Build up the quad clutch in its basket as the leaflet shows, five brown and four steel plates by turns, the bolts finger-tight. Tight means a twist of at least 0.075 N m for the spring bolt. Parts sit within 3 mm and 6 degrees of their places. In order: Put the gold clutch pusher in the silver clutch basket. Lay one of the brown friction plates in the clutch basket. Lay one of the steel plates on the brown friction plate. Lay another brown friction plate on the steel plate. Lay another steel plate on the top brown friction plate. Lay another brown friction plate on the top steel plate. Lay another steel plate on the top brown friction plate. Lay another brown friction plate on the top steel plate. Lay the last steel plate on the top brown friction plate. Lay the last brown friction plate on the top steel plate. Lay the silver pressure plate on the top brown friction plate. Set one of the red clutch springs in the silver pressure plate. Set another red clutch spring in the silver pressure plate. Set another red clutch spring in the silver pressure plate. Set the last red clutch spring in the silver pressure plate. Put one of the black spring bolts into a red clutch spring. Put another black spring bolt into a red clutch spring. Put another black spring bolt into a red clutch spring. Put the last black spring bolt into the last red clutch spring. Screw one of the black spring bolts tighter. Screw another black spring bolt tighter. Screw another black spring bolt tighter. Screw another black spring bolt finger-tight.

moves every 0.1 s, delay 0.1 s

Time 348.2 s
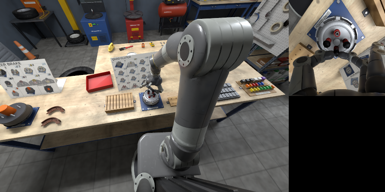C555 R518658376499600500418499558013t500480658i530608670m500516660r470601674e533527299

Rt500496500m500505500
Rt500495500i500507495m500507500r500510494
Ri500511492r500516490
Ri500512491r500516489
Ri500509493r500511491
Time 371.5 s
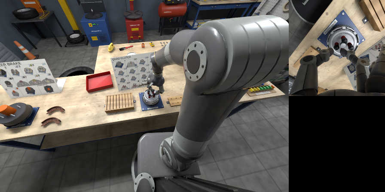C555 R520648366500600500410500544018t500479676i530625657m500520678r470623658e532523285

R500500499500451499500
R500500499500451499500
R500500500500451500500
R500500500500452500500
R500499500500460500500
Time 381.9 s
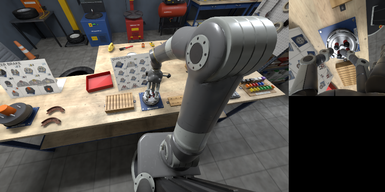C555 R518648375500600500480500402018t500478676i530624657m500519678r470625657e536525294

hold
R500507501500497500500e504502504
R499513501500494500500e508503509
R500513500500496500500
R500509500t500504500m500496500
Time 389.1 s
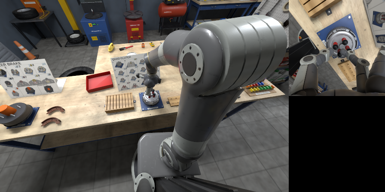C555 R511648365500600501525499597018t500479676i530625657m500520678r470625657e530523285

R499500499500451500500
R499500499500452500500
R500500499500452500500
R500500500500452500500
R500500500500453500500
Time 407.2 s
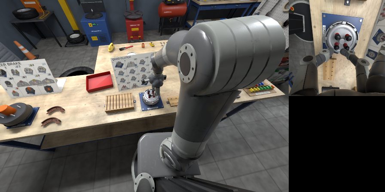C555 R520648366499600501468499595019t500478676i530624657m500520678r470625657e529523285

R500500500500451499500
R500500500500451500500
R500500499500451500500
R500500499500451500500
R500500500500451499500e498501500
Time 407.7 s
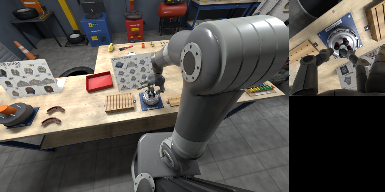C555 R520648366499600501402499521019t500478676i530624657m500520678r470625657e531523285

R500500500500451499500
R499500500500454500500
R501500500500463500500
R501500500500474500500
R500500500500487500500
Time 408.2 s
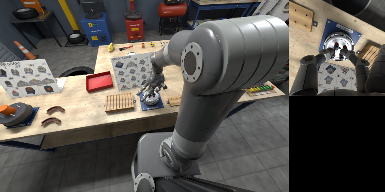C555 R520648366500600500415500447019t500478676i530624657m500520678r470625657e531523285

hold
hold
R500506500500498500500
R500512501500496499500
R500513501500497499500
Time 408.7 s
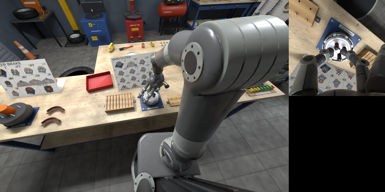C555 R520650366500600500424500435019t500478676i530624657m500520678r470625657e530523287

R500509500t500504500m500495500
R500504499t500505500
Rt500505500m500494500
Rt500505500m500494500
Rt500502499m500497499
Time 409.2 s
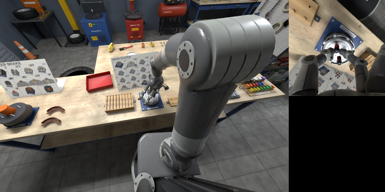C555 R520653366501600500425501434011t500482676i530624657m500516679r470625657e529524288

Rt500505498i500498501m500492496r500498502
Rt500508496i500494505m500487494r500494505
Rt500510496i500493506m500486494r500491508
R500500500500502500500t500510496i500492506m500486494r500492506
R500500500500511500500i500492506r500492506
R500500500500523500500i500492506r500492506
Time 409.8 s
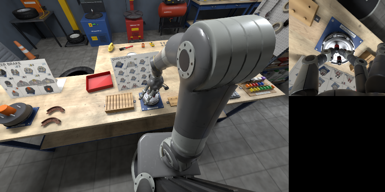C555 R520653366500600500424501435008t500483676i530617664m500514678r470617664e529524288

R500500501500536500500i500492505r500492505
R500500501500545500500i500492505r500492505
R500500501500549500500i500493504
R500500501500550500500i500493504r500494504
R500500501500550500500
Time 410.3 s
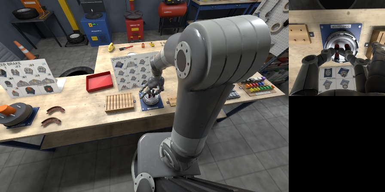C555 R520653366500600500400500509008t500483676i530604672m500514678r470605672e528524288

R500500501501550500500i500495502r500496502e493500499
R500500501501551500500r500500499
R500500501500550500500i500497501r500501499
R500500501500550500500i500496502m500487495r500498501
R500500501500550500500r500495502
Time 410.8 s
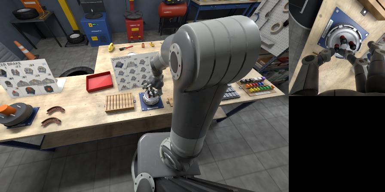C555 R520653367500600500443500582008t500483676i530598675m500514678r470601674e525524288

R500500500500550500500
R500500500500550500500
R500500500501550500500r500498501
R500500500501550500500e491501498
R500500500500550500500
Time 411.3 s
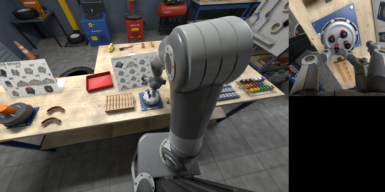C555 R520653366500600500544500590008t500483676i530594677m500514678r470596676e522525288

R500500501500550500500
R501500500500550500500
R500500500500551500500
R500501500501553500500
R500500500501553500500
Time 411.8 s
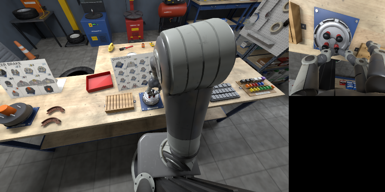C555 R520653366500600500597500524008t500483676i530594677m500514678r470595676e518525287

R500500500500552500500e484504498
R500501500500552500500
R500501500500553500500
R500501500500553500500
R500501500500549500500
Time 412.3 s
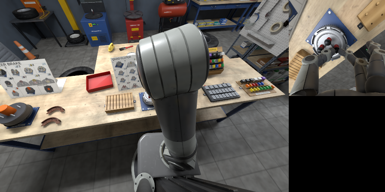C555 R520653366500600500563500423008t500483676i530594677m500514678r470595676e507528286

R500500500501539500500
R500501500500526500500t500506498m500491497
R500501500500513500500t500501499m500498499
Rt500499500m500501500
Rt500497500m500502500
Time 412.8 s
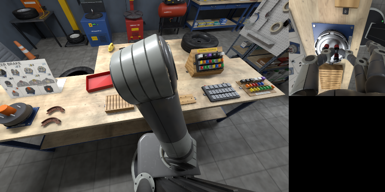C555 R520653366500600500515500401009t500483676i530594677m500515678r470595676e501530285

Rt500496500m500503500
hold
hold
Rt500496501
R500498501
R500492501t500496501
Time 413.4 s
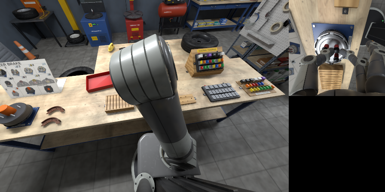C555 R520654366500600500516500401014t500481675i530594677m500518678r470595676e501530285

R500487501500496500500t500496501
R500487500500486500500i500502499m500501500r500502499
R500491502500474500500t500501500i500516491r500516492
R500496504500459500500t500501500i500523487r500519489
R500499505499448500500i500522486r500516490
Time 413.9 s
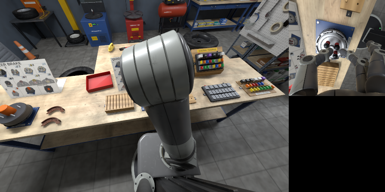C555 R520648367500600500536500407018t500477676i530599675m500519678r470600674e507528283

R500499505500446500500i500514490r500512491
R499499506500448500500r500511491
R499500507500449500500i500505496r500509493
R499501508500449500500i500505496
R499500507500449500500
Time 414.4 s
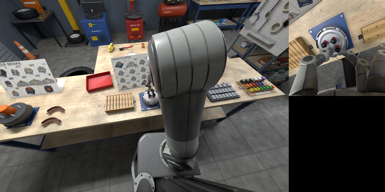C555 R520648370500600500598500480018t500478676i530621660m500519678r470622659e516526286

R499499507500450501500
R499499506500451501500i500502498
R499500506500452500500
R498500506500452500500e501501505
R498500505500451500500r500500499e501501505
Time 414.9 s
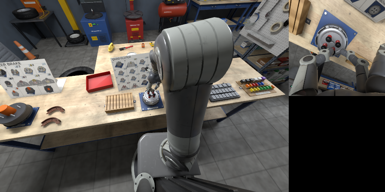C555 R519648373500600500572500569018t500478676i530623659m500519678r470624657e519526290

R499500504500451500500
R500500503500451500500r500501499
R500500502500451500500
R499500501500451500500
R500499501500451500500
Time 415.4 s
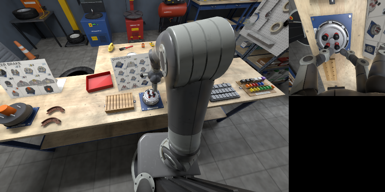C555 R518648375500600500486500599018t500478676i530623659m500519678r470625656e522526292

R500499500500451500500
R500500500500451500500
R500501499500451500500
R500500499500451500500
R500500500500451500500
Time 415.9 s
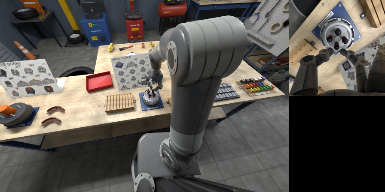C555 R518648375500600500411500546018t500478676i530623659m500519678r470625657e526525293

R500500500500451500500
R500500500500452500500e501500500
R501500500500456500500
R500500499500463500500
R501500500500475500500
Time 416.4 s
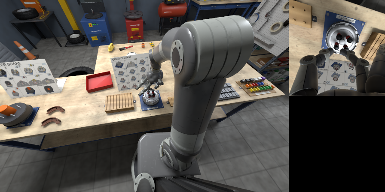C555 R518648375500600500413500451018t500478676i530623659m500519678r470625657e528525293

R500499500500489500500
hold
R500500500
hold
R500503500500499500500
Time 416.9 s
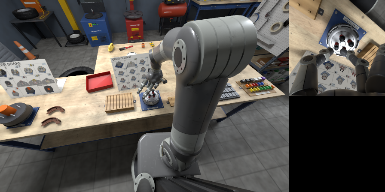C555 R518648375500600500422500438018t500478676i530623659m500519678r470625657e528525293

R500510501500496500500
R500514501500496499500
R500512500
R500507500t500505500i500502498m500495500
hold
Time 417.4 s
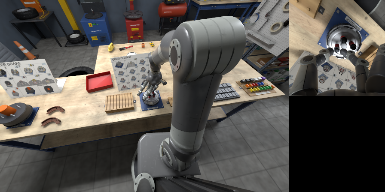C555 R518653376501600500424501435016t500479676i530623659m500518678r470625657e527526296

R500501500t500505500m500495500
Rt500505500m500499500
Rt500503499i500502498m500494498r500499501
Rt500504498i500499500m500491497r500494505
R500500500500505500500i500498502r500493506
R500500500500515500500t500506498i500498502m500491497r500492506
R500500500500528500500r500493506
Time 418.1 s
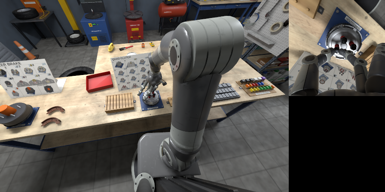C555 R518653376501600500422501437009t500482676i530618663m500515678r470620661e527526296

R500500500500540500500i500499500r500493505
R500501500500548500500
R500501500500550500500t500507497i500497502m500490496r500498501
R500501501500550500500t500508497i500492505m500489496r500496503e490501499
R500500501501550500500t500509496m500488495r500494504
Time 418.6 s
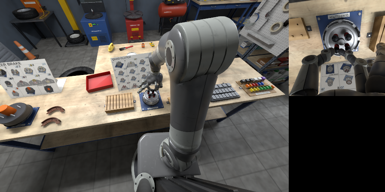C555 R518653376500600500400500508008t500482676i530616664m500514678r470611667e525527296

R500500500501550500500i500492505
R500501500500550500500t500510496i500492505m500487495r500496502
R500501501500550500500t500510496i500492505m500486494r500496502
R500500501500551500500i500492505r500495503
R500500500500552500500i500493504r500494503e488502499
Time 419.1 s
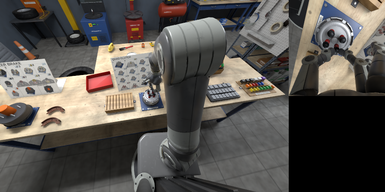C555 R518653376500600500450500587008t500482676i530604672m500513678r470604672e520527295

R500501501500553500500
R500501501500553500500r500496502
R500500500500552500500r500496502
R500501500500552500500
R500501500500552500500e483505498
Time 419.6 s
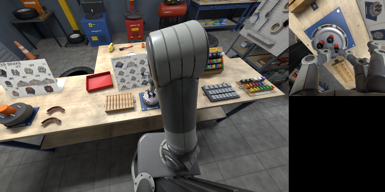C555 R519654376500600500547500588007t500482676i530597676m500513678r470597675e514528295

R500501500500553500500
R500501501500553500500t500511496i500499500m500490497r500499500
R500501501500552500500
R500501501500552500500
R500501500501552499500i500499500m500489496e471512498
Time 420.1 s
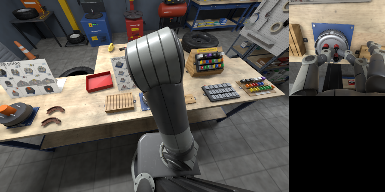C555 R519653376500600500600500507006t500483676i530596676m500511677r470595676e504531294

R500502500501553499500
R500502500500553500500
R500502500500553501500
R500502500500550500500
R500502500500541500500
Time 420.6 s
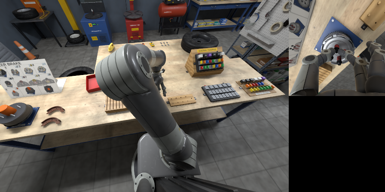C555 R518653375500600500558500419007t500483676i530595676m500513678r470595676e488539293

R500502501500529500500t500508497m500490496
R500502500500516500500t500502499m500496499
R500502500t500499500m500501500
Rt500498500m500501500
Rt500497500m500502500
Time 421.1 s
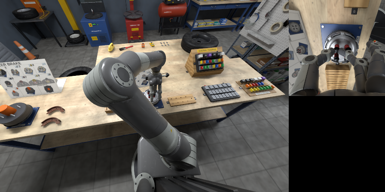C555 R518653375500600500514500401009t500482676i530595676m500515678r470595676e479546293

Rt500496500m500503500
hold
Rt500499500
R501500500m500504501
R501494500
R501488499500498500500m500504501
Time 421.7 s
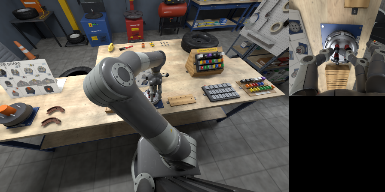C555 R518654376500600500515500401014t500478676i530595676m500516677r470595676e479546293

R499487499500488500500i500509496m500502500r500509496
R499490498500475500500i500519490r500517491
R498494497500460501500i500520488r500517490
R497498495500449500500i500516489r500516489
R497500493500444500500i500512491r500514489
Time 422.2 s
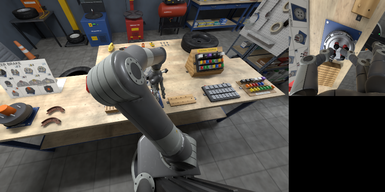C555 R518648375500600500550500413018t500478676i530611668m500520678r470609669e488538289

R495500492500444500500i500508493r500511492
R494499492500444500500i500505496
R494499492500444500500i500502498r500503498
R494500491500444500500i500504496
R493500491500444500500i500503497
